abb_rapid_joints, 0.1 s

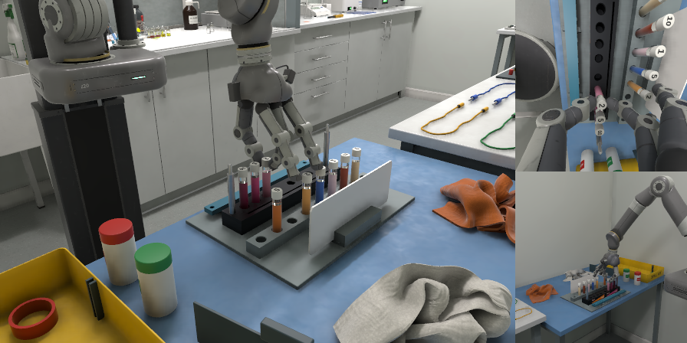R joints -27 29 -8 113 -4 35 -3, 557 180 118, 13 2 -99, 98 18 13, 14, tips 0 -20 176, 30 95 176, 0 18 178, -30 95 176. Torso joints 775. Camera 1157 -250 435, -75 51 -42, 57 82 -2
MoveAbsJ [-27.2,29.3,-7.9,113.3,-4.0,35.3,-2.9], vmax, fine, tool0;
g_MoveTo 14.3;
Set_thumb [0.0,-19.5,175.7];
Set_index [30.3,95.2,176.0];
Set_middle [0.0,18.1,177.7];
Set_ring [-30.3,95.2,176.0];
Set_torso [775.2];

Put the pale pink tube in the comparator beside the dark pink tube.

MoveAbsJ [-27.2,29.2,-7.9,113.4,-4.0,35.3,-2.9], vmax, fine, tool0;
g_MoveTo 18.4;
Set_thumb [0.0,-22.1,175.8];
Set_index [30.3,95.1,176.1];
Set_middle [0.0,20.6,177.7];
Set_ring [-30.3,95.1,176.1];
